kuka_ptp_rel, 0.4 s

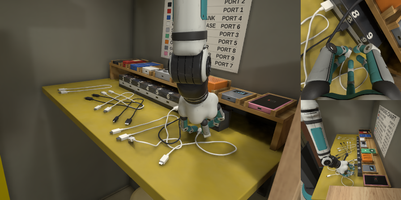R joints 46 75 99 108 38 -63, 513 -262 35, 61 21 -77, 9 -98 -19, 32, tips 0 -25 146, 23 -7 146, 14 20 146, -15 19 147, -23 -7 146. Torso joints 964. Base. Camera 28 -582 300, 62 71 -34, 77 -64 5

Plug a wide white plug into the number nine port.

PTP_REL {A1 0.20, A2 1.99, A3 -1.80, A4 -0.44, A5 0.06, A6 -0.20}
GRIP(25.6)
SET_thumb({thumb_x 0.0, thumb_y 5.1, thumb_z 0.0})
SET_index({index_x -3.6, index_y 0.9, index_z 0.0})
SET_middle({middle_x -3.0, middle_y -4.2, middle_z 0.0})
SET_ring({ring_x 3.2, ring_y -4.1, ring_z 0.0})
SET_little({little_x 4.1, little_y 1.1, little_z 0.0})
